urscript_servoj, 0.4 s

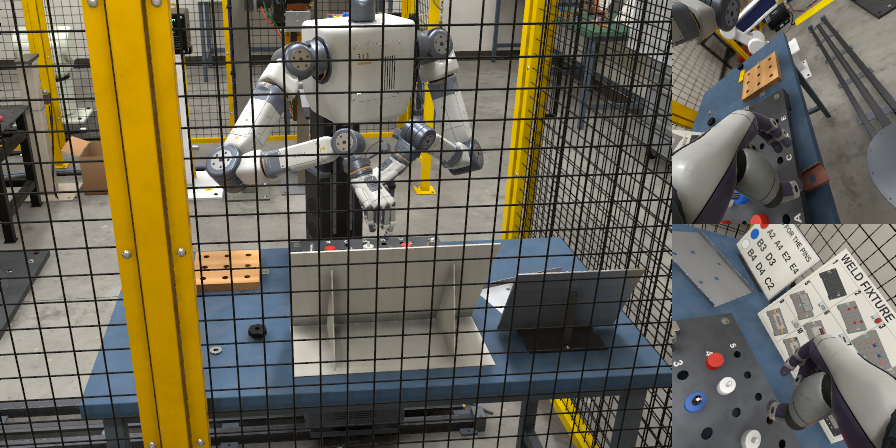R joints 22 46 -34 125 29 -81 40, 486 -206 158, 0 -1 -100, 99 15 0, 21, tips 16 21 124, 15 72 126, 6 43 74, -10 41 66, -22 39 60. L joints 19 12 -55 121 46 -88 -29, 276 -79 121, 0 0 -100, 20 98 0, 42, tips 15 -18 124, 23 -75 126, 6 -76 125, -10 -41 66, -22 -39 60. Torso joints 804. Base. Camera 1833 -1073 910, -79 44 -42, 49 87 0
servoj([0.3776, 0.7964, -0.5880, 2.1809, 0.5040, -1.4055, 0.6926]) # right
rq_move(199) # right
set_thumb([0.016, 0.021, 0.124]) # right
set_index([0.015, 0.072, 0.126]) # right
set_middle([0.006, 0.043, 0.074]) # right
set_ring([-0.010, 0.041, 0.066]) # right
set_little([-0.022, 0.039, 0.060]) # right
servoj([0.3334, 0.2102, -0.9650, 2.1198, 0.8066, -1.5434, -0.5128]) # left
rq_move(143) # left
set_thumb([0.015, -0.018, 0.124]) # left
set_index([0.023, -0.075, 0.126]) # left
set_middle([0.006, -0.076, 0.125]) # left
set_ring([-0.010, -0.041, 0.066]) # left
set_little([-0.022, -0.039, 0.060]) # left
set_torso([0.804])
set_base([0.000, 0.000, 0.0000])

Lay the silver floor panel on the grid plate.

servoj([0.3783, 0.7952, -0.5892, 2.1831, 0.5021, -1.4085, 0.6940]) # right
set_index([0.016, 0.072, 0.126]) # right
set_ring([-0.010, 0.041, 0.065]) # right
set_little([-0.021, 0.039, 0.059]) # right
servoj([0.3321, 0.2124, -0.9644, 2.1224, 0.8066, -1.5427, -0.5132]) # left
rq_move(142) # left
set_thumb([0.015, -0.019, 0.124]) # left
set_middle([0.006, -0.075, 0.125]) # left
set_ring([-0.010, -0.040, 0.065]) # left
set_little([-0.021, -0.039, 0.060]) # left
set_base([0.027, 0.060, -0.0912])
